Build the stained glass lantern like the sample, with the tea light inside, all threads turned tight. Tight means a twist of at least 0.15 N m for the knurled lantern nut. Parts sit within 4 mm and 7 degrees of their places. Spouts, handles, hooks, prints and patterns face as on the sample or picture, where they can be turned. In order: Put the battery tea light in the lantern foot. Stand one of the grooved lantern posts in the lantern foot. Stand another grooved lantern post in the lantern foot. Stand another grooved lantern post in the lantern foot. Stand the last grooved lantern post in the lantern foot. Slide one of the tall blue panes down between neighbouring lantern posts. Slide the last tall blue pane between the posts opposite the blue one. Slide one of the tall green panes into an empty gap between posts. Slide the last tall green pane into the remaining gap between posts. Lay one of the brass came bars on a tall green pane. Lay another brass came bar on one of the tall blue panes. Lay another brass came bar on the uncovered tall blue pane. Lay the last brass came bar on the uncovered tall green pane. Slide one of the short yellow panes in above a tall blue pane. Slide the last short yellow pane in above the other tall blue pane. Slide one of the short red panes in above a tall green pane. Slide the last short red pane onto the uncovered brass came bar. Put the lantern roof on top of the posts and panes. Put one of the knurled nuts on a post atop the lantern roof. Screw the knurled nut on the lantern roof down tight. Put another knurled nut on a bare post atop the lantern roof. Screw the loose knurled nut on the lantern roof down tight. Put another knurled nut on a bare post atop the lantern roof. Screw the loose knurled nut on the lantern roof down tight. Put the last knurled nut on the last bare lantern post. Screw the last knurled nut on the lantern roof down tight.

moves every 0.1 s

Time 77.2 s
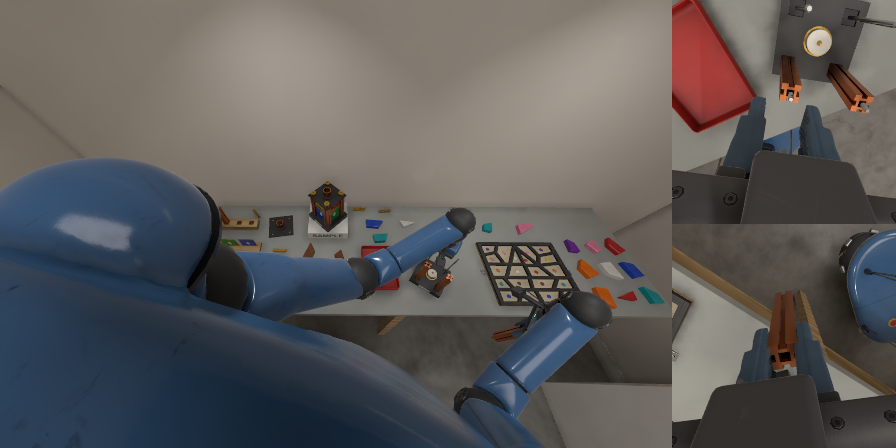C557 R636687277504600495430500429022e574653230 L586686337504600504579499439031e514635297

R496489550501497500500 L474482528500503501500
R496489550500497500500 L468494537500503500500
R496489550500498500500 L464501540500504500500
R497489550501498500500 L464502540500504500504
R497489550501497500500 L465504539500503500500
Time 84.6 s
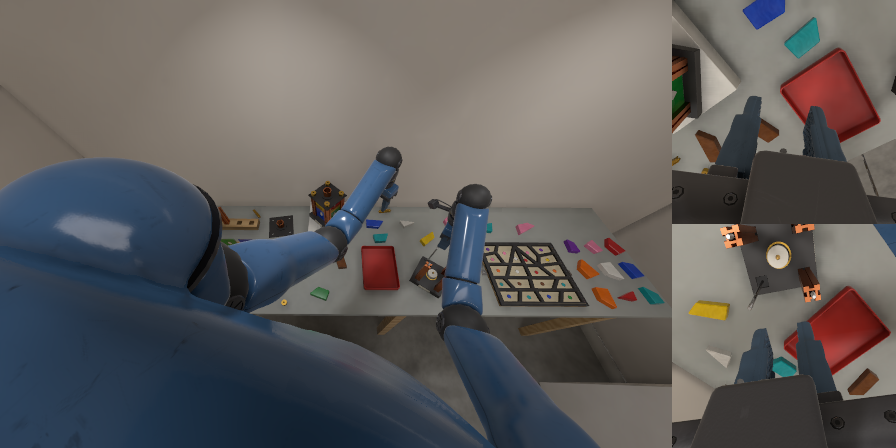C557 R594674341505600497441501419024e569637269 L544676385504600504569500428038e497633319

hold
hold
hold
hold
hold
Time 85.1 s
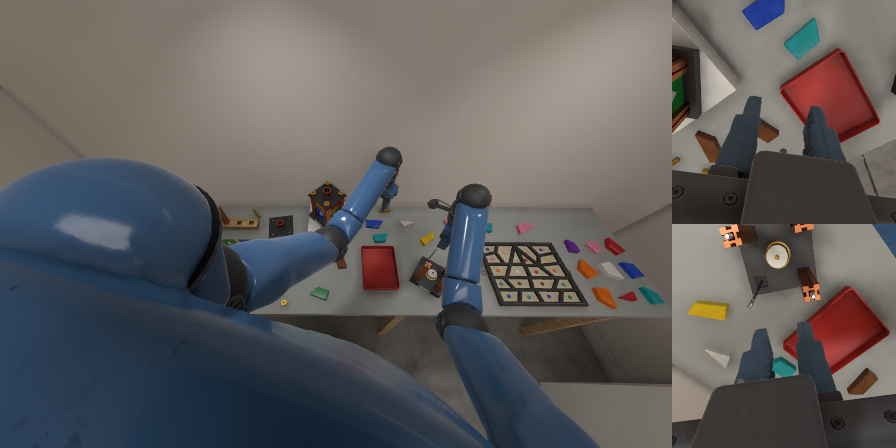C557 R594674341505600497441501419024e569637269 L544676385504600504569500428038e496633319

hold
hold
B501501503
L499500500 B502505510
B505511521
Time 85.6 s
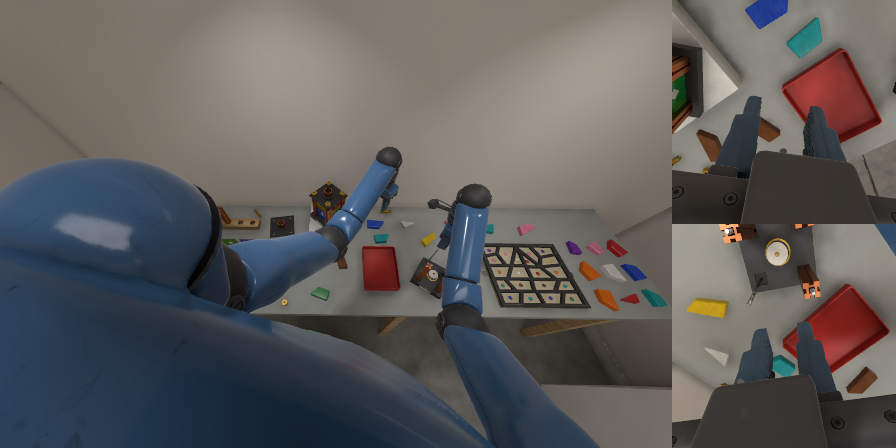C557 R593674342505600497441501419024e568637270 L543676385503600504569500428038e495634320

B508516533
B510521543
B512526552
B514530560
B515533566
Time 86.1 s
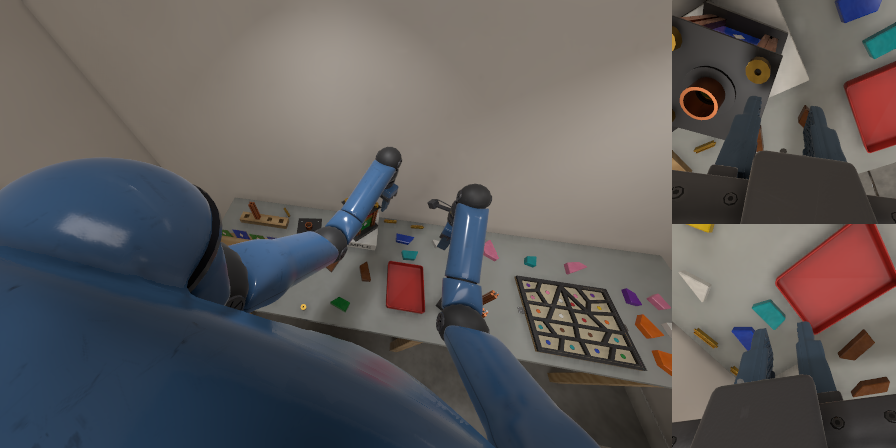C557 R593674341505600497441501419024e569637269 L543676385503600504569500428038e496634319

R499499499500500500500 B515535571
B515537575
B515537576
B516538576
B516537575
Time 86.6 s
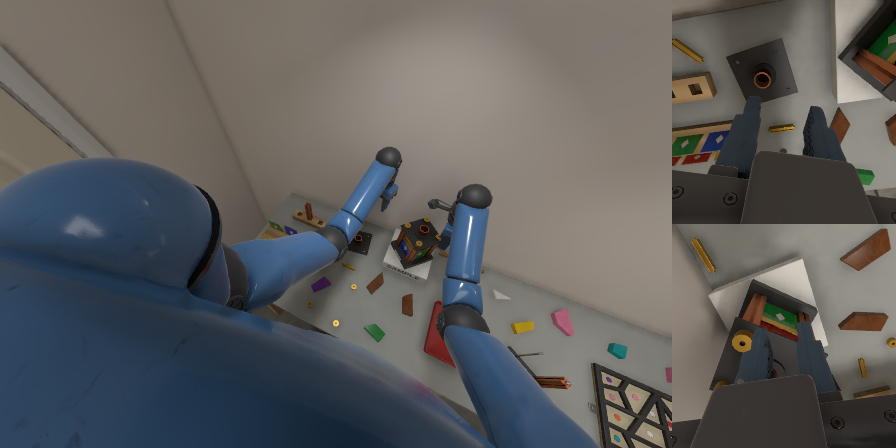C557 R594674341505600497441500419024e569637269 L543676385504600503569500428038e496634319

R499499499 B515535571
B514532566
B513529559
B511525551
B509520542
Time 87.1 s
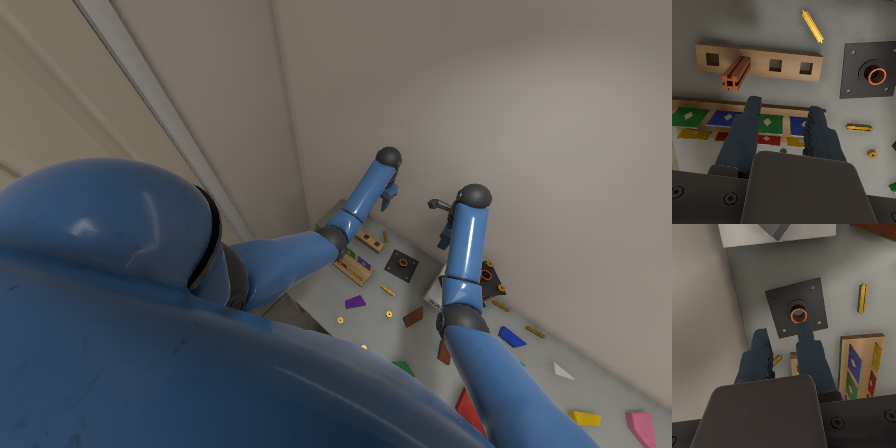C557 R594674341505600497441500419024e570637268 L544676385504600503569500428038e497634318

B508515533
B506510522
B503505510
hold
hold
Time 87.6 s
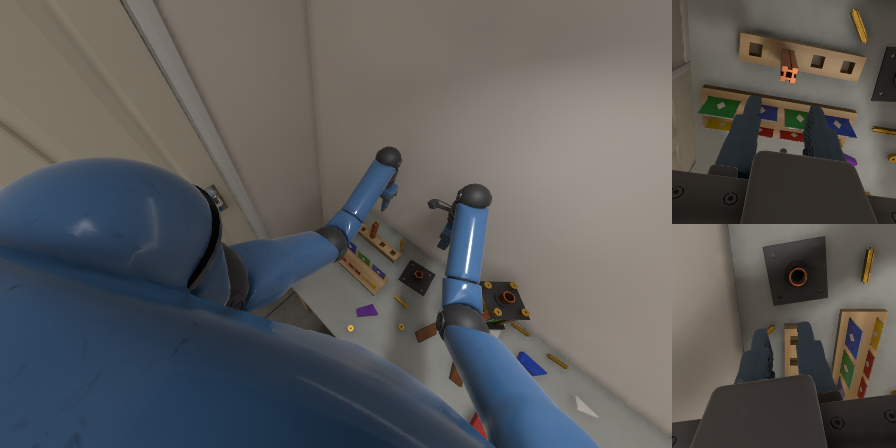C557 R594674341505600497441500419024e570637268 L544676385504600503569500428038e497634318

hold
hold
hold
hold
hold
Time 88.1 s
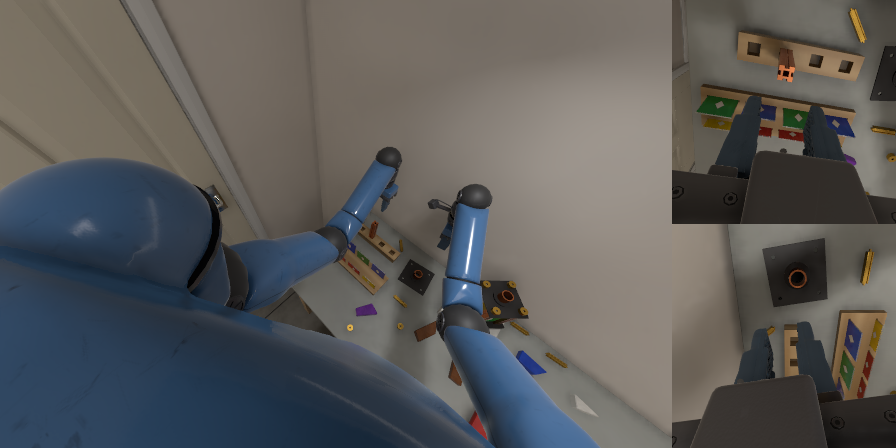C557 R594674341505600497441501419024e569637269 L544676385504600504569500428038e496634319

hold
hold
L501509498
L501522499
L501535499
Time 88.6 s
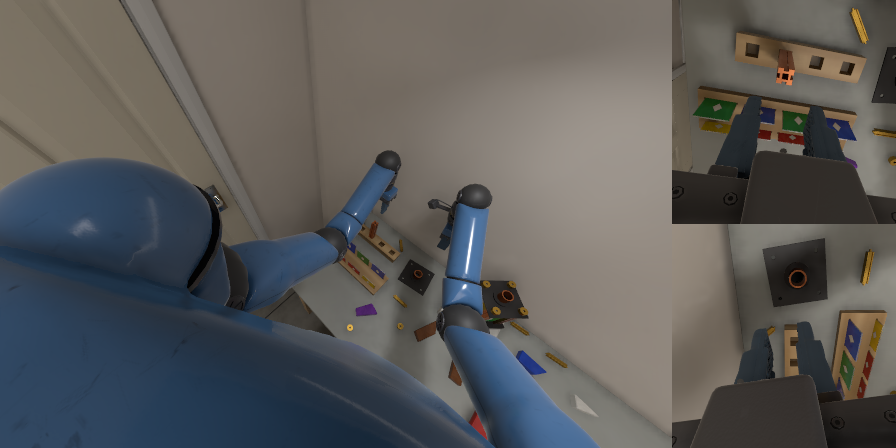C557 R593674341505600497441501419024e569637269 L544681385504600504569500428038e496634319

L501541499
L501536498
L502525498
L501513498
hold
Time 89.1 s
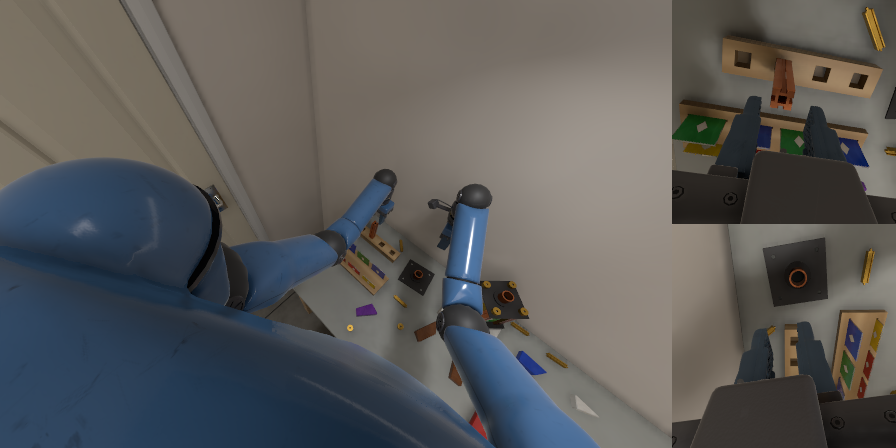C557 R594674341505600497441501419024e569637269 L544697384503600503569500428038e495635317

hold
hold
L499508501
L499517502
L499523501
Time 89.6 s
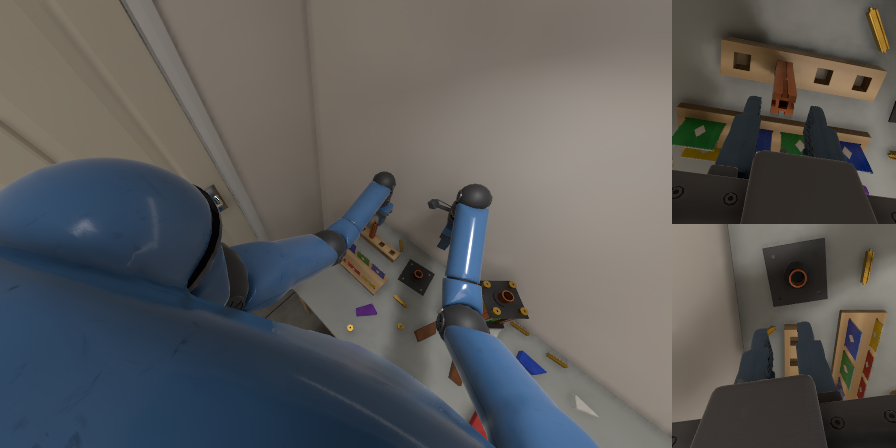C557 R594674341505600497441501419024e569637269 L544701384504600503569500428038e496635318

L500525501
L500521500
L499513499
L499506499
L500502500
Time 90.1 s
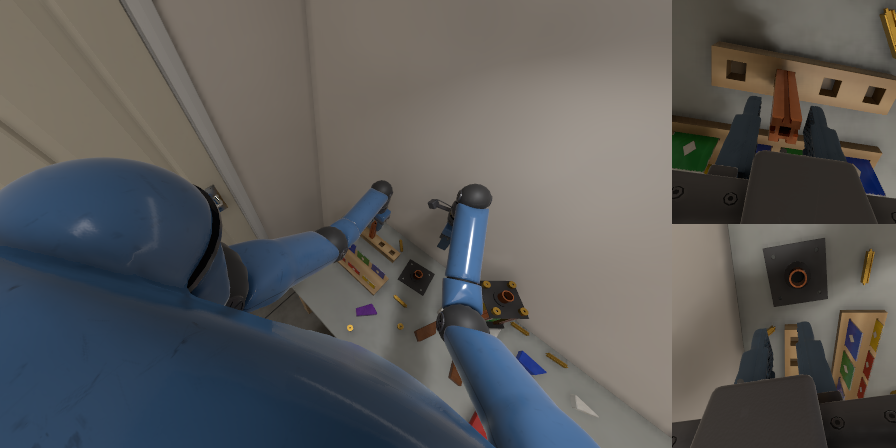C557 R594674341505600497441501419024e569637269 L544710384504600503569500428038e496633319

hold
L500499500500500500461
hold
hold
hold
hold
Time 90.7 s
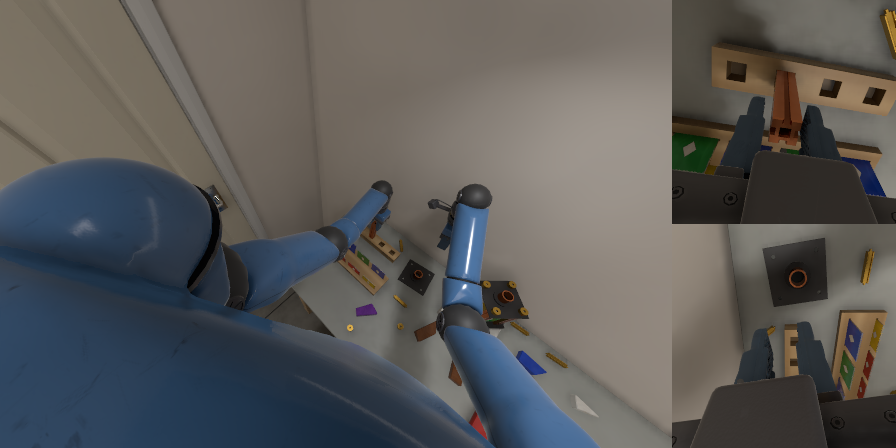C557 R594674341505600497441501419024e569637269 L544710385504600504569500428025e497633319

hold
hold
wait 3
R490507499500501500500 L500488500
R479516497500502501500 L498475500
R468524495501504501500 L490465503
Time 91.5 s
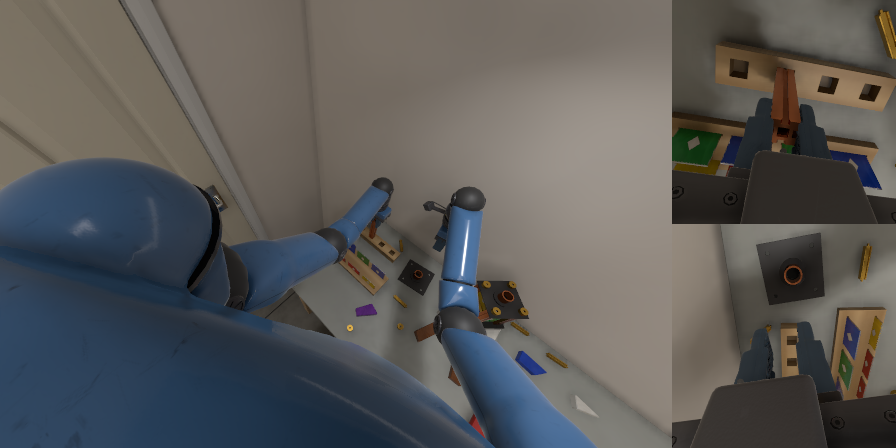C557 R589678341504600497440500420024e567638267 L544705384504600503569500428021e495634318

R460529495501505501500 L479462506
R456532495501504501500 L466472511
R456533495501504501500 L455486514
R457533495501505501500 L450493516
R457533495501505501500 L451496516
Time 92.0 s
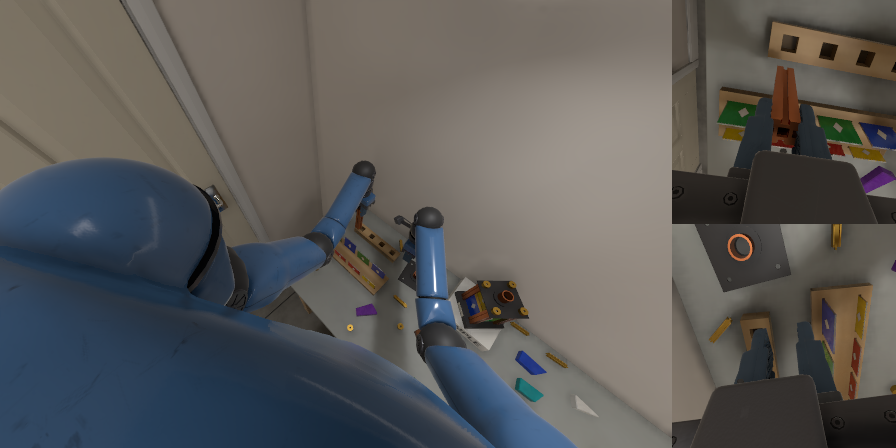C557 R566695338502600498433500426024e558644260 L525693391504600503569500428021e486639318

R457533495501505501500 L460497514
R459531495501505502500 L472497509
R467525496501504502500 L486498504
R477519496501502501500
R488510498
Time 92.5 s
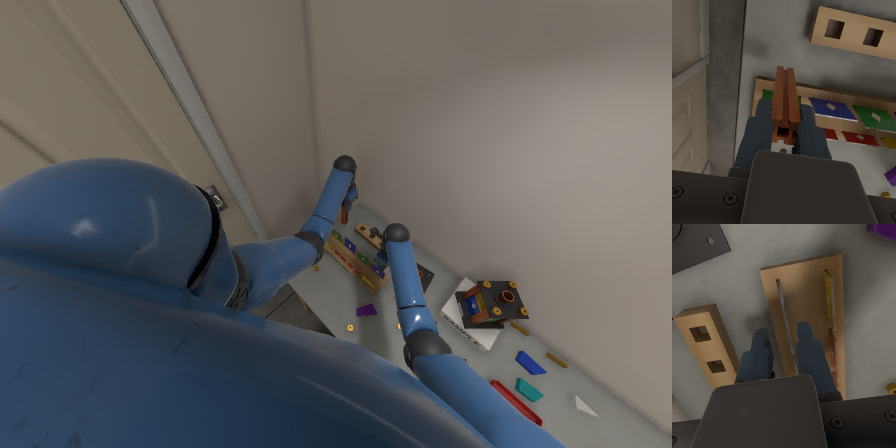C557 R547711336500600500428500431024e551646257 L512692396504600503569500428021e480640319

hold
R500499500 L500499500
hold
R500500500
R500505504
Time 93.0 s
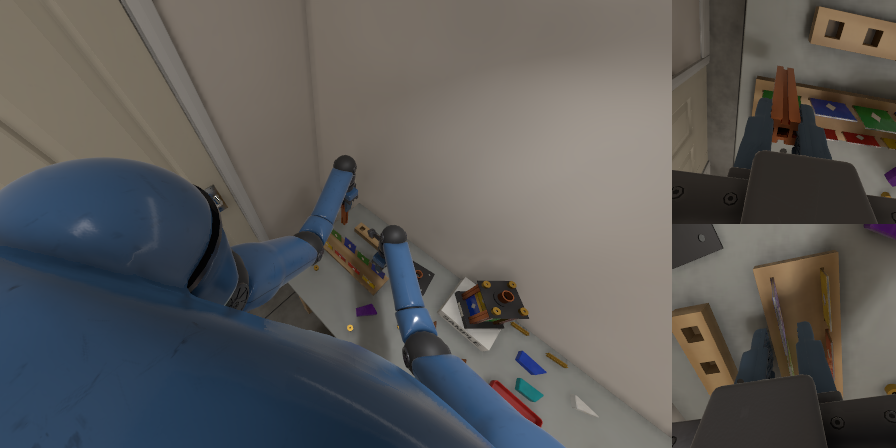C557 R546712336500600500428500431024e550646257 L511692396504600504569500428021e480640319

R500512508 L500499499
R501518507
R501521504
R500518502
R500512500
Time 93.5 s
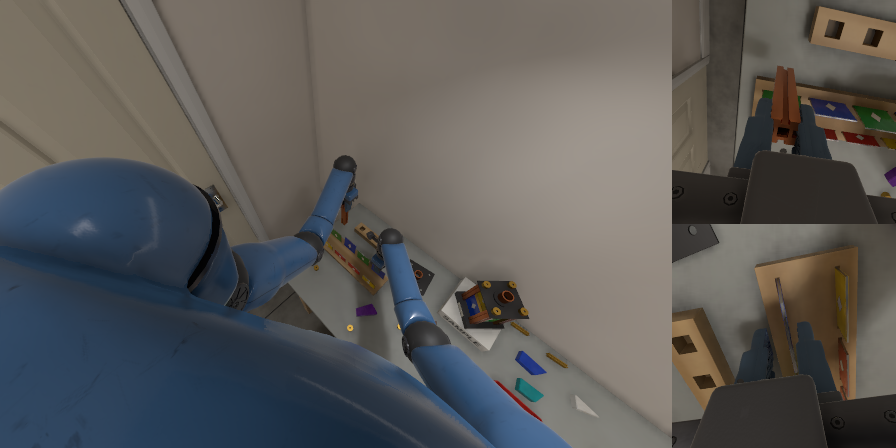C557 R546721339500600500428500431024e550644261 L511692395504600503569500428021e480640319

R500505500
hold
hold
R500500499500500500477
hold
hold
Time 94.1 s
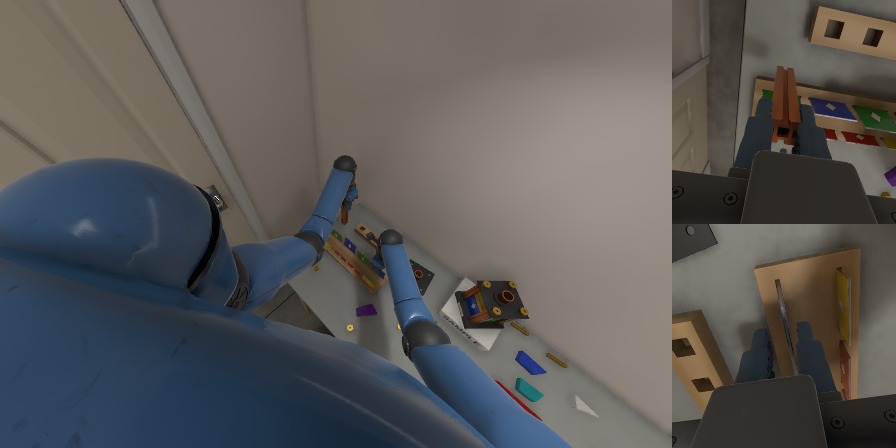C557 R546722339500600500428500431018e550643262 L511692395504600504569500428021e480640319

hold
hold
hold
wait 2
R499487500 L507496494500504500500
R500475498 L515494487500509500500
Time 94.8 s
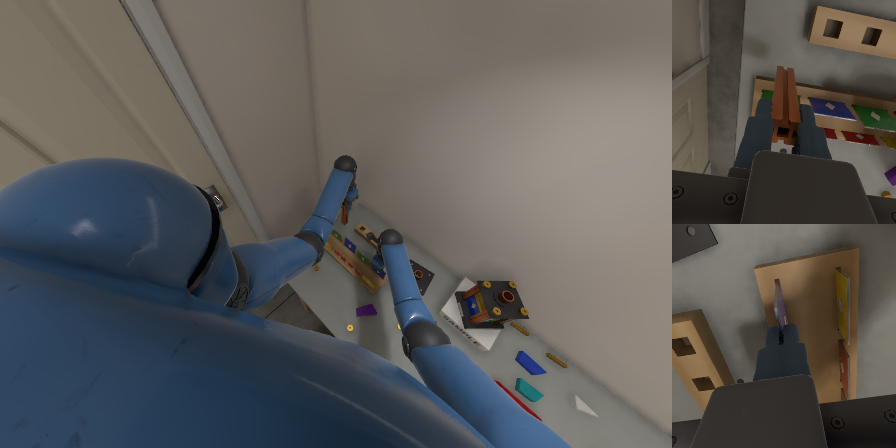C557 R546720339500600500428500431002e550644261 L513691394504600503568500426021e481640318

R506465491 L523491480500513500500
R514462482 L529488476500516500500
R522473471500498500500 L532487473500518500500
R529487461500496500500 L532488473500518500500
R533494457499496500500 L532488474500518500500
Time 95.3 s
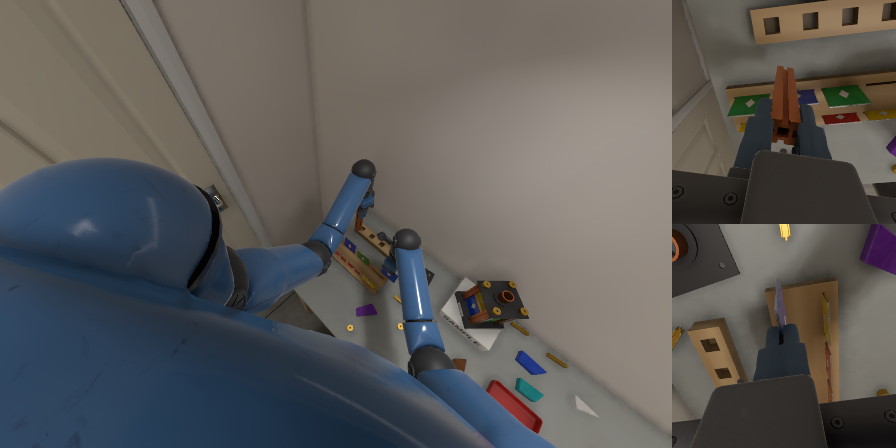C557 R555705327500600501430500429002e554651247 L528686382504600502542500409021e486642312

R533496457499496500500 L532488474500518500500
R532496457500496500500 L531488473500518500500
R532496457500496499500 L531488473500518500500
R532496457499496499500 L532488474500518500500
R532496457499495500500 L532488474499517500500
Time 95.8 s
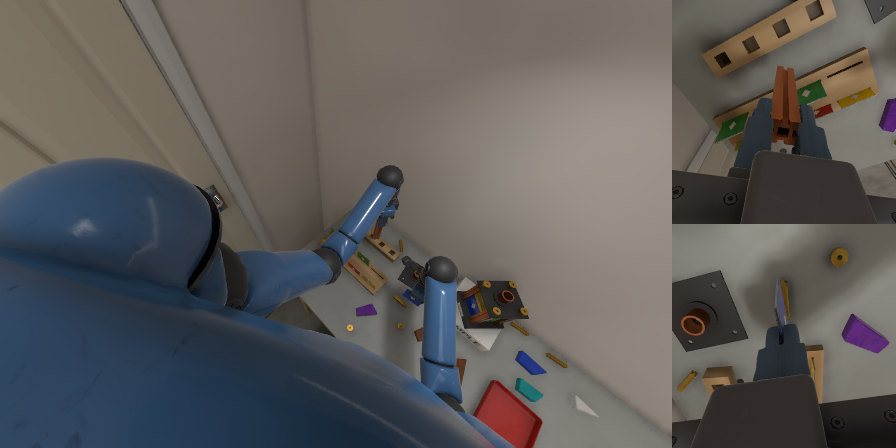C557 R572703304500600501435500424002e556656226 L546680367504600501509501400021e493642307

R532496457499495500500 L532488474499517500500
R531496459500496499500 L531488474500518499500
R525496467500497499500 L531488474500518499500
R518497475499498500500 L531488473500518500500
R510499487499499500500 L531487474500518500500
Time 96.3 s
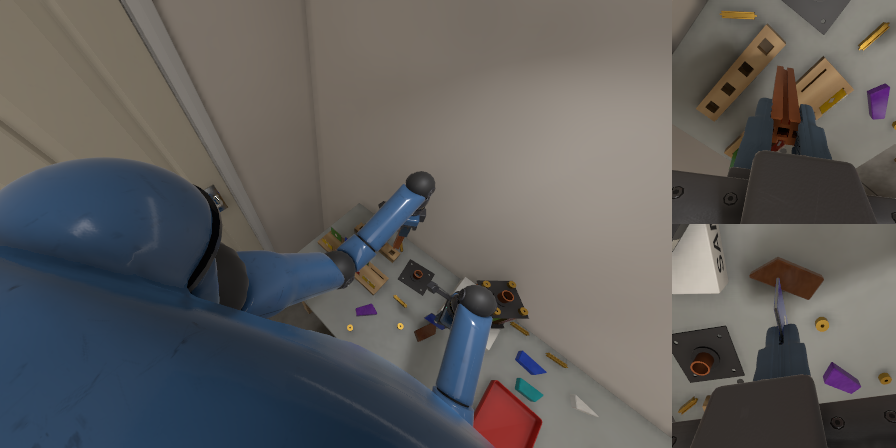C557 R587701284500600500441500420002e553657213 L563673352505600499474501403021e502639304

L532488474500518500500
L532488475500518500500
R500500500 L530489476500517500500
L524490480500514499500
L517493484500510499500
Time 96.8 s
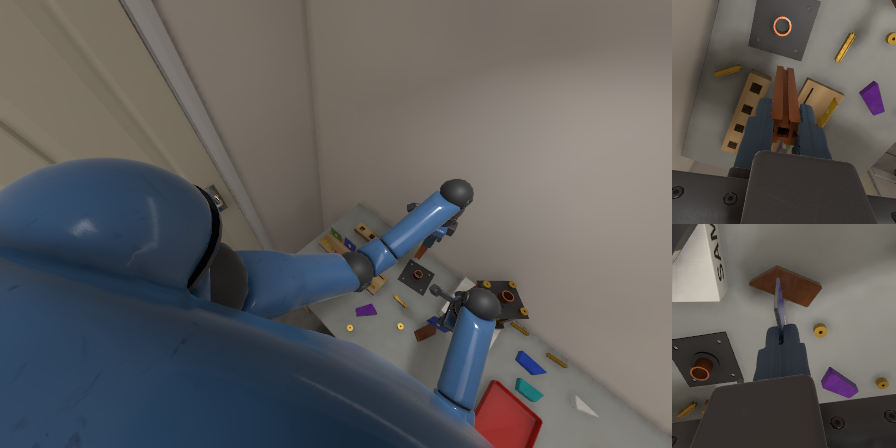C557 R587701283500600500441500419002e552657213 L579667339504600498445501417021e512634300

L509495492500505500500
L502498498
hold
hold
hold
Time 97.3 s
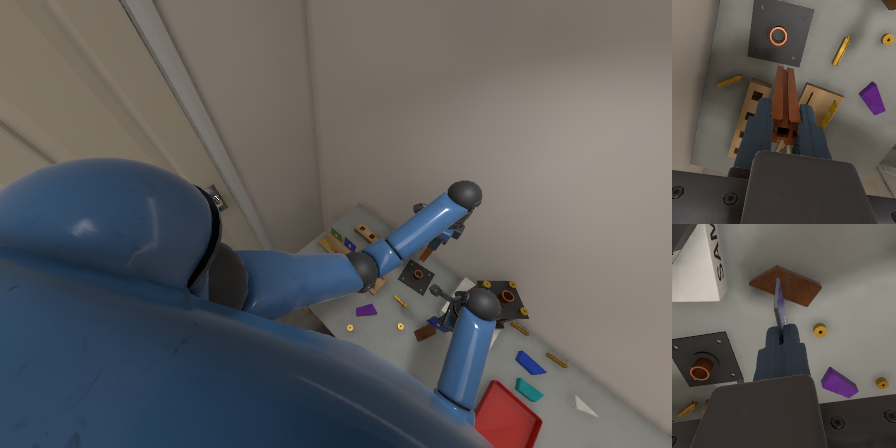C557 R588701283500600500441500419002e553657212 L582666337504600498441501419021e514633300

hold
B498499498
B492496491
B482491481
B473486471
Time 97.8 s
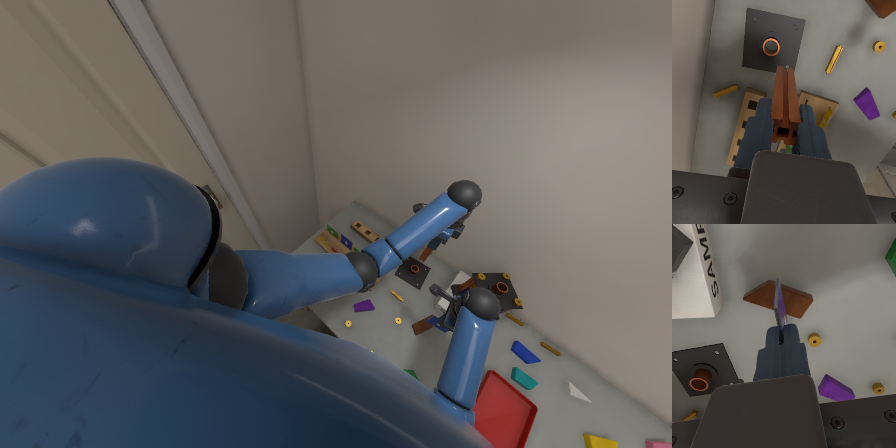C557 R588701281500600499441499419002e553657212 L582667336504600497441500419021e513633299

B465483463
B459480456
B455478452
B453478449
B452478449
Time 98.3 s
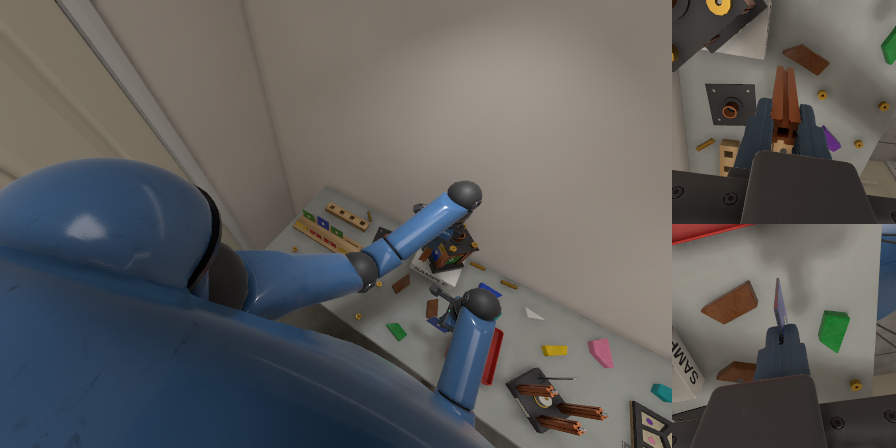C557 R587701283500600500441500419002e552657217 L581666337504600498441501419021e512633304

B454479450
B458480454
B463482459
B470485466
B478489475
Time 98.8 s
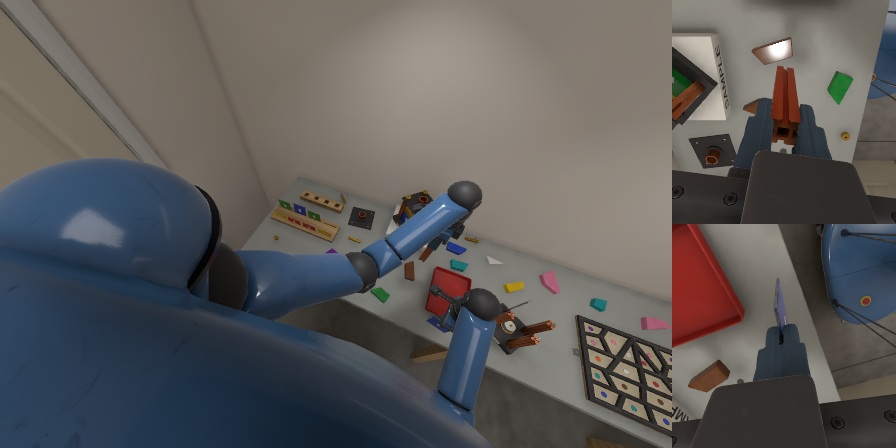C557 R587701284500600501441500419002e552658216 L582666338504600498441501419021e513633304

B487493485
B496497494
B504498493
B511494484
B517489473
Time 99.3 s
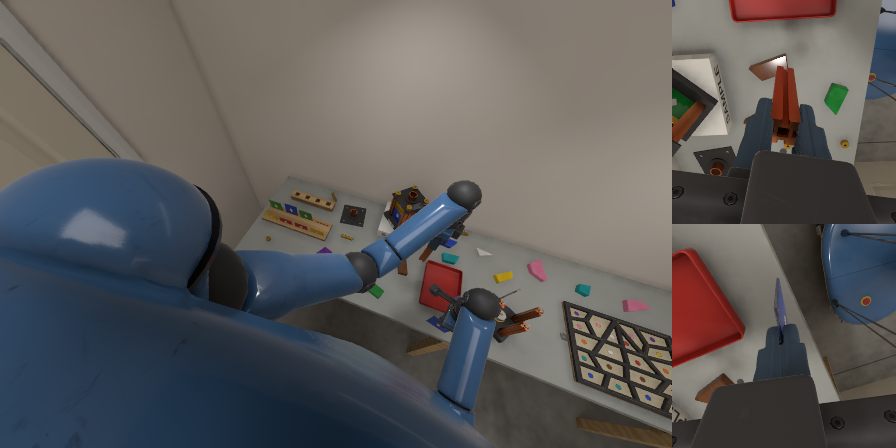C557 R589700283501600500441500419002e554657212 L583666337505600498441501419021e514633299

B522484464
B526481456
B529479450
B531478447
B532478447
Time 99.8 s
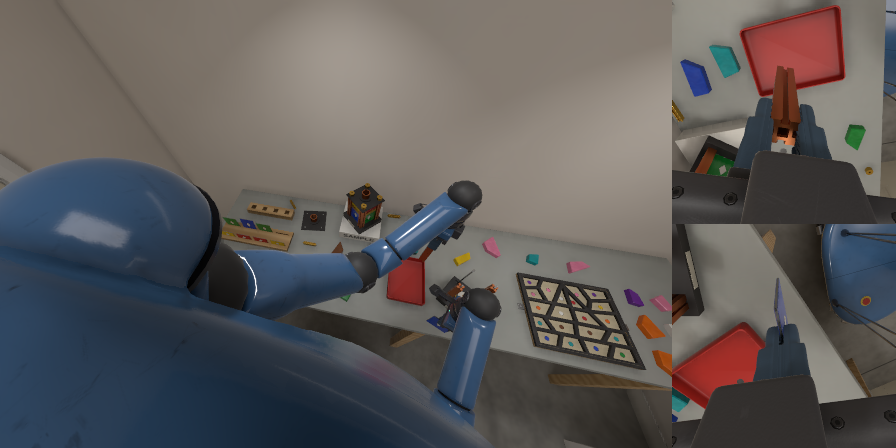C557 R587701283500600500441500419002e550657213 L582667337504600498441500419021e510633299

B531479449
B529481453
B525483458
B520486466
B514490475
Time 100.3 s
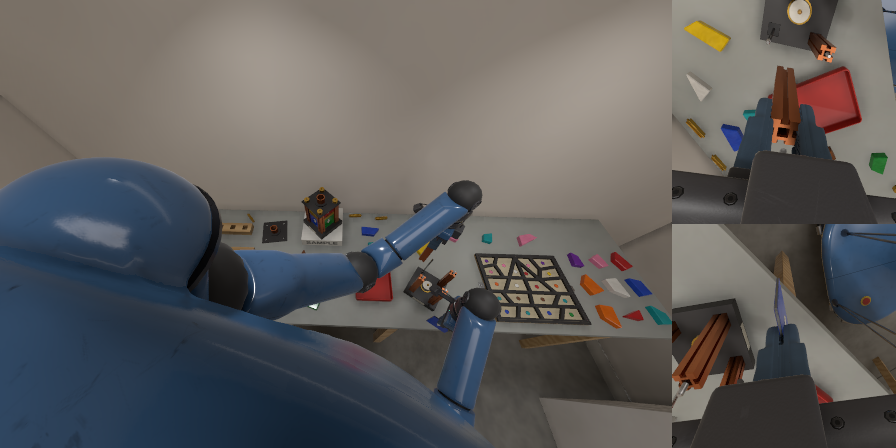C557 R587701283499600500441499419002e550657212 L581667337503600498441500419021e511633299

B508495486
L495497499500500499500
hold
hold
hold
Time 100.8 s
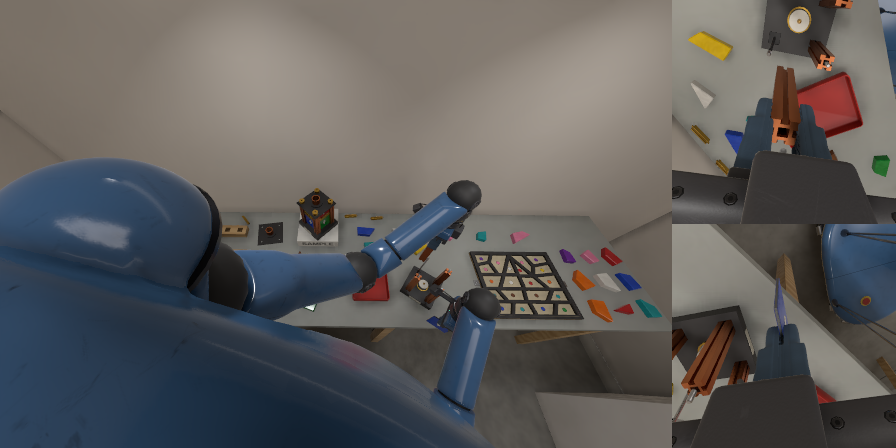C557 R588701283500600500441500419002e554657213 L582666337505600498441501419021e515633300

hold
hold
R501500500
hold
hold
